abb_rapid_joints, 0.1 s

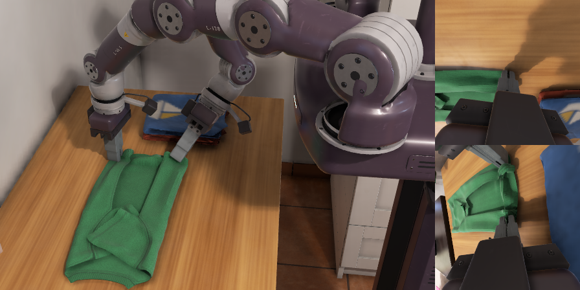R joints -5 51 46 105 -24 -61 34, 383 -80 821, 52 41 -75, -2 -87 -49, 6. L joints -30 83 4 47 0 44 19, 526 -83 806, 1 -1 -100, -20 -98 1, 3. Torso joints 782. Base. Camera 196 883 1555, 9 -80 -59, -99 -11 0
T_ROB_R: MoveAbsJ [-5.1,50.6,46.2,105.4,-24.3,-61.0,34.1], vmax, fine, tool0;
T_ROB_R: g_MoveTo 6.2;
T_ROB_L: MoveAbsJ [-30.3,83.5,3.8,47.5,0.2,44.4,18.6], vmax, fine, tool0;
T_ROB_L: g_MoveTo 2.9;
Set_torso [781.9];
Set_base [0.0,0.0,0.0];

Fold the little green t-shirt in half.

T_ROB_R: MoveAbsJ [-5.1,50.6,46.1,105.4,-24.4,-60.9,34.2], vmax, fine, tool0;
T_ROB_R: g_MoveTo 6.3;
T_ROB_L: MoveAbsJ [-30.3,83.6,3.9,47.5,0.0,44.2,18.7], vmax, fine, tool0;
T_ROB_L: g_MoveTo 0.5;
Set_base [-0.1,0.0,0.0];
